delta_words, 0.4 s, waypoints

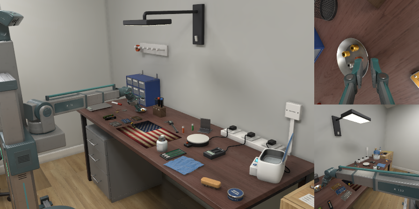R -175 733 2368, 37 79 48, -5 53 -85, 14. Base. Camera 786, -1 28 96, 100 3 0

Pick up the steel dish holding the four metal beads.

R right 1 down 26 away 15 tipaway 0
